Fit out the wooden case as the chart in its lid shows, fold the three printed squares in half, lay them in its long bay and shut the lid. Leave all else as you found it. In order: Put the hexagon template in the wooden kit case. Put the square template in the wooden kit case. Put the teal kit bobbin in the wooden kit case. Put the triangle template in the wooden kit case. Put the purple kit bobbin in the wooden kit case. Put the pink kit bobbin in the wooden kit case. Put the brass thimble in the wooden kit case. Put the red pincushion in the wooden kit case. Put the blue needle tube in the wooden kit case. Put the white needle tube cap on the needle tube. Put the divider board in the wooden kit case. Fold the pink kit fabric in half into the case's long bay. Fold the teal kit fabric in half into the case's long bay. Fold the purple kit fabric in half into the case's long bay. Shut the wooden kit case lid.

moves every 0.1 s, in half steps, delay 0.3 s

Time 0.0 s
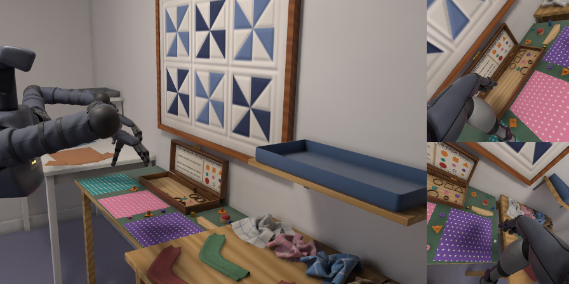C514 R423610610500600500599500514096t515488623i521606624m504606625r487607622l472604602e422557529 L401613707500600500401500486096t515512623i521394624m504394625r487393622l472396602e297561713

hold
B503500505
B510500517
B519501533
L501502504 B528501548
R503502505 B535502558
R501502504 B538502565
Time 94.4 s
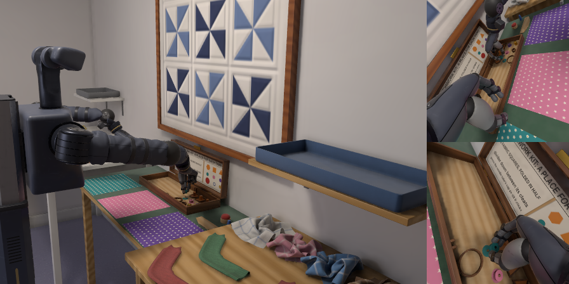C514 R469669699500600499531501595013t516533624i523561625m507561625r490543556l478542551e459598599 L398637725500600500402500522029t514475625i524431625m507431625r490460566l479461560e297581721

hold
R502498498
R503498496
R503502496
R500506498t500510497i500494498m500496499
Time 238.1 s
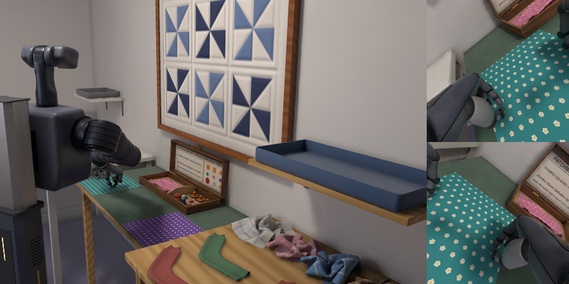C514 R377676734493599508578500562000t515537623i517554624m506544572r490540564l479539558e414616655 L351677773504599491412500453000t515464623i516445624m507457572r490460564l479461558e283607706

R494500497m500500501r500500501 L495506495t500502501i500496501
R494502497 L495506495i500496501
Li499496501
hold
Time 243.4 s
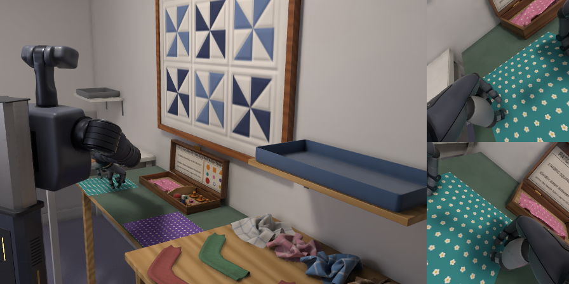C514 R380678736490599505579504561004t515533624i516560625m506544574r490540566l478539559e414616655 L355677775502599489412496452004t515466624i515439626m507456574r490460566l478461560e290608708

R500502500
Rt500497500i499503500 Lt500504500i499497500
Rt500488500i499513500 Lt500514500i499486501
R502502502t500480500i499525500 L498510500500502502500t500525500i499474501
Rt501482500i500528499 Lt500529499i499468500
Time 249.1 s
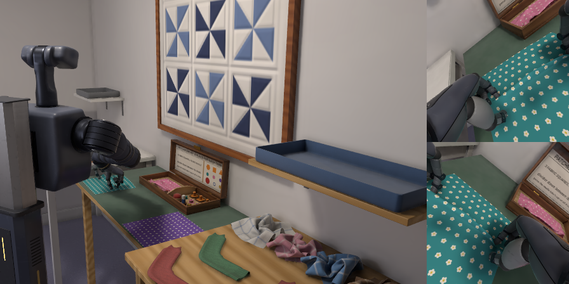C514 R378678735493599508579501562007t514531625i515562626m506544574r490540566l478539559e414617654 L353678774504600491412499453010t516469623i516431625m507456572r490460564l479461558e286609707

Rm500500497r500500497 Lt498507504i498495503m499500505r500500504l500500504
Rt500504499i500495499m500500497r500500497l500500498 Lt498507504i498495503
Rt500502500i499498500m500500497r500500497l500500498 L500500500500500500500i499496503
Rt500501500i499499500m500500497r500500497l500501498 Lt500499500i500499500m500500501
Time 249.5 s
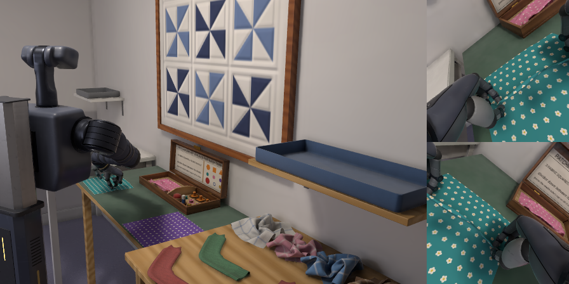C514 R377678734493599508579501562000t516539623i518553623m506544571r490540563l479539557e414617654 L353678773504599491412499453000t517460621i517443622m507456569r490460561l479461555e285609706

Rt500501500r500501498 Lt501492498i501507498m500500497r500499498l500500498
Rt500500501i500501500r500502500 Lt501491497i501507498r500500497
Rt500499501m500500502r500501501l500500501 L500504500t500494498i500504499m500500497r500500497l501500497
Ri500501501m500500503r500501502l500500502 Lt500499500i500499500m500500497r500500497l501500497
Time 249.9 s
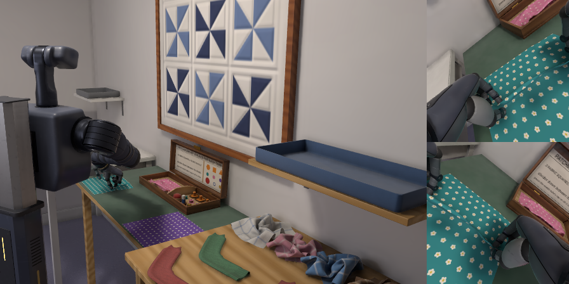C514 R377678734493599508579501562000t515538623i517553624m506544567r490540559l479540554e414617654 L353678773504599491412499453001t515465624i516441625m506456575r490460566l479461560e285608706

Rt500498500m500500503r500500503l500499502 Lt499500501i499498501m500500497r500500497
Rm500500503l500499502 Lt499501501m500500497r500499498l500499498
Rt500499500r499499502l501499502 Li499498501
Rm500500502r499500502 Lm500501500r500499501l500499500
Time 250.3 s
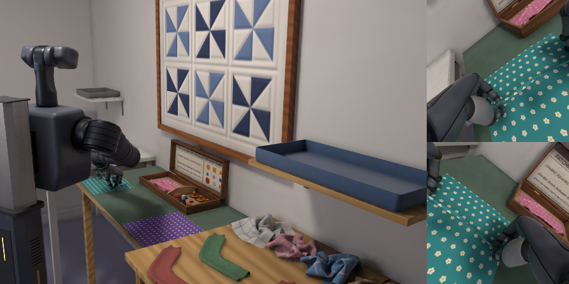C514 R377678734493599508579501562000t515539624i517554625m506544568r491541560l478540555e414617654 L352678773504599491412499453000t516460623i517445624m506456570r490460562l479461556e285609706

Rt500503499i500498499 Lm500501502l500500502
Rt501507498i501493497m500500499r500500499l500501500 L500502500r500500502
Rt501512496i502489495m500500497r500500497l500501498 L502500500t500502501m500500502r499500502l500501502
Rt501512496i502489496 Li500498501m500500502
Rm500500497r500500497l501501498 L502498500r500500502
Rm500500497r500501497l501501498 Lt500499500i500500501l500500501
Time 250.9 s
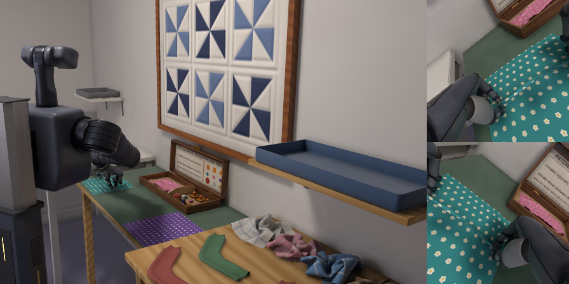C514 R377678734493599508579501562000t515538623i517552624m506544571r490541563l479539557e414617654 L353678773504599491412499453000t516460624i516444624m506457570r491459562l479460556e285608706

Rm500500497l500501498 Lt500494498i501505498
Rm500500497r500501497l500500498 Lt501489496i502511496m500500498r500500497l501499498
Ri502489495m500500497l500500498 Lt501487495i502513495m500500497
Rm500501498r500501498l500501498 Lm500500497
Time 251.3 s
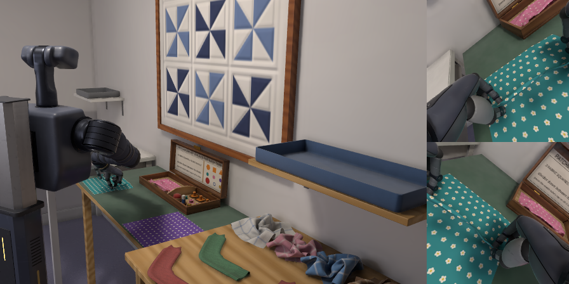C514 R377678734493599508579501562000t515539623i517552625m506544568r490541560l479541555e414617654 L353677773504599491412499453000t516462624i516442625m506457572r490459564l478461557e285608706

Lm500500497r500500497l500500498
Rm500501499r500501499 Lm500500497l500500498
Lm500500497r500500497l500500498
Lm500500497r500499497l500499498
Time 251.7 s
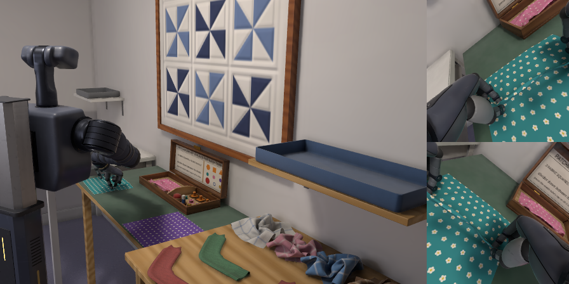C514 R377678734493599508579501562000t515539623i517552624m506544564r490542557l478541552e414617654 L353677773504599491412499453000t516459624i516445625m506457569r490459562l479460556e285608706

Lm500500497l500499498
Lm500499498l500499498
Lm500499498r499499499
R502498500 L500498502m500499499
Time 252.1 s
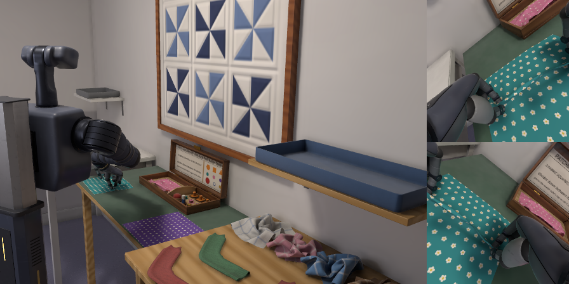C514 R377678734493599508579501562000t515539623i517552624m506545563r490543556l478542551e414617654 L353677773504599491412499453000t516459624i516445625m506456565r490459558l479459553e285608706

R502496500 L500494502r499499499
R500492500 L500492500r500499499
R500490500 L500490498
R500488500 L500488500
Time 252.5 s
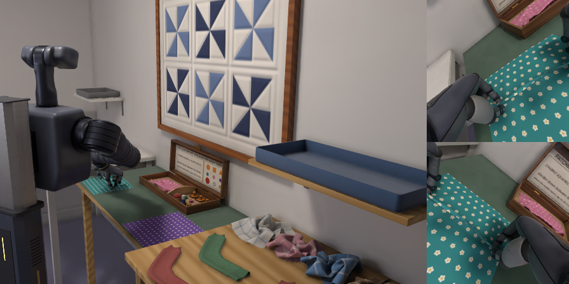C514 R377678734493599508579501562000t515539623i517552624m506545563r490543556l478542551e414617654 L353677774504599491412499453000t516459624i516445625m506455563r490458557l478458551e285608707

R500486500 L500486500
R500484500 L500484500
R500482500 L500482500
R500482500 L500482500
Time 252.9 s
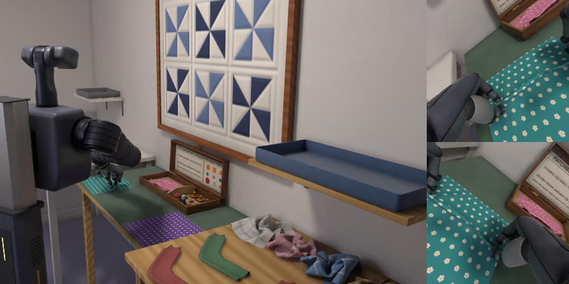C514 R377676734493599508579501562000t515539623i517552624m506545563r490543556l478542551e414616655 L353675774504599491412499453000t516459624i516445625m506455563r490457556l478458551e284607707

R500482500 L500482500
R500488498 L500486498
R500494498
hold
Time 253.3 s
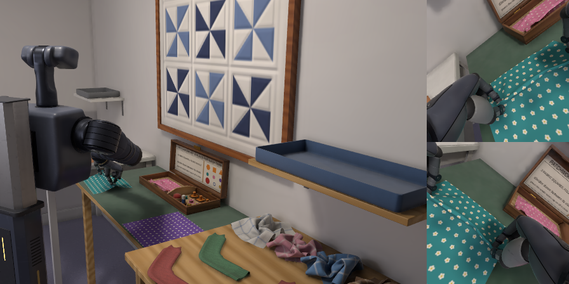C514 R377672734493599508579501562000t515539623i517552624m506545563r490543556l478542551e415615655 L353671774504599491412499453000t515459624i516445625m506455563r490457556l478458551e283606707

R500500500
hold
L500500500
hold
R502492500 L502492500
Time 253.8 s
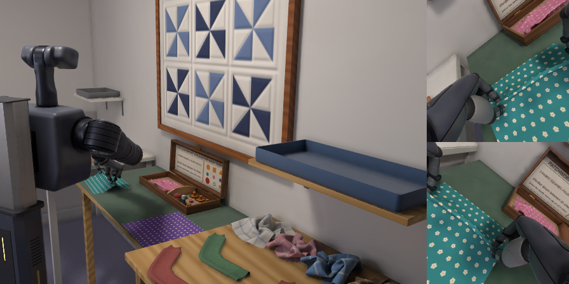C514 R377671734493599508579501562000t515539623i517552624m506545563r490543556l478542551e416614655 L353670774504599491412499453000t515459624i516445625m506455563r490457556l478458551e283605707

R506480501 L504480499500500498500
R510466500502500498500 L506466499
R510456500503500496500 L509456498503500496500
R513450498503500496500e520468510 L511450496
R515450497503500496500e528458512 L513448494501500496500
R521452496503500496500e531462508 L520450494501500494500
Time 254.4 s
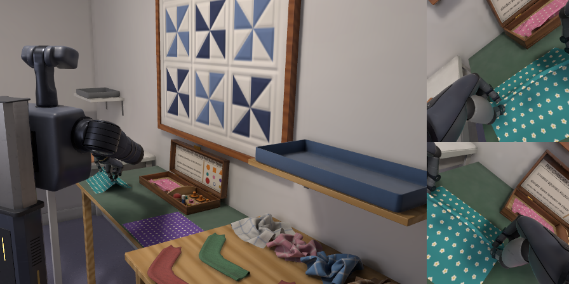C514 R378667734493599508579500562000t515539623i517552624m506545563r490543556l478542551e418613656 L354666774505599491412500453000t515459624i516445625m506455563r490457556l478458551e282604707

R524454492503500496500e530474504 L524456490503500494500
R529458487503500494500e533478500 L529458487503500494500
R534462484503500493500e538484495 L534464482503502493500
R536466483503500493500 L536466483503502493500
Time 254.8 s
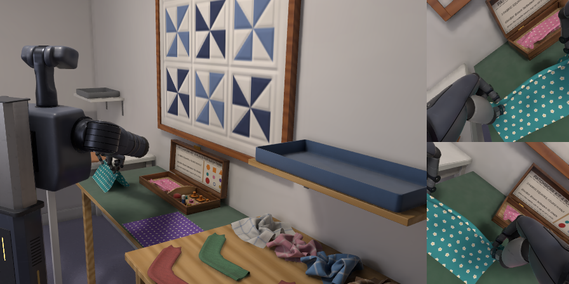C514 R382656734496599511579496562000t515539623i517552624m506545563r490543556l478542551e423606658 L357655772508599492412503453000t515459624i516445625m506455563r490457556l478458551e279600707

R536468483505500495500e540480493 L536468483503500493500e500488502
R536470483505500495500e542466494 L538470481503500493500e500486502
R538470481505500493500e540468493 L538470481503500493500
R541472479503500493500e541476490 L540472481503500493500
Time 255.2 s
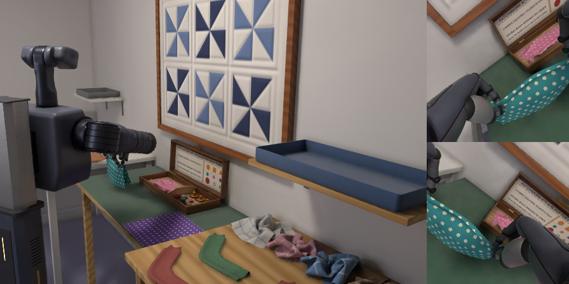C514 R389647730501599514578491561000t515539623i517552624m506545563r490543556l478542551e431602657 L364647769513599495412509453000t515459624i516445625m506455563r490457556l478458551e279598708

R542476482503500494500 L542478482503500493500
R544482482505500495500 L545484480503500493500
R546488482505500495500 L548488483503500493500
R548492483503500494500 L548492483503500494500
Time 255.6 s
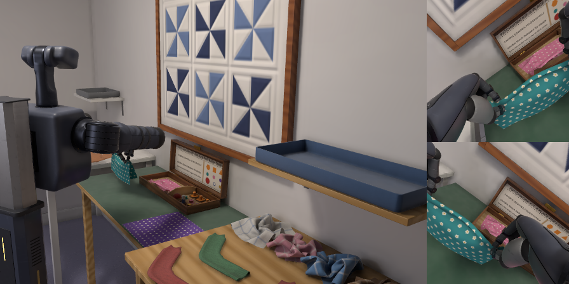C514 R398641726506598518578484561000t515539623i517552624m506545563r490543556l478542551e441596655 L373640765518598498413515454000t515459624i516445625m506455563r490457556l478458551e279596708

R550496483503500494500 L548496483503500494500
R550498485503502494500e539490477 L550498483503500494500
R550500485503502494500 L550500485503500494500
R548498483503500494500 L550498483503500494500e527498507
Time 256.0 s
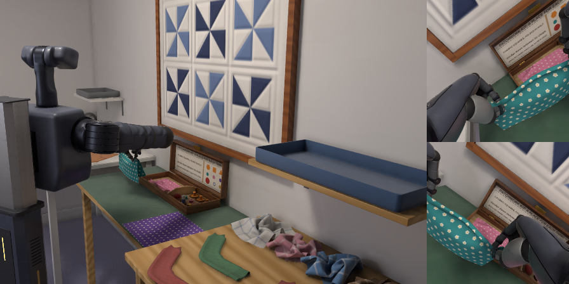C514 R408637723510597521577479560000t515539623i517552624m506545563r490543556l478542551e450595650 L383637761523597500414521454000t515459624i516445625m506455563r490457556l478458551e283596709

R550498483503500494500 L548498483503500494500
R550498483503500494500 L548496483503500494500
R548500483503500494500 L550500483503500494500
R550498485505500495500 L550500485503500494500
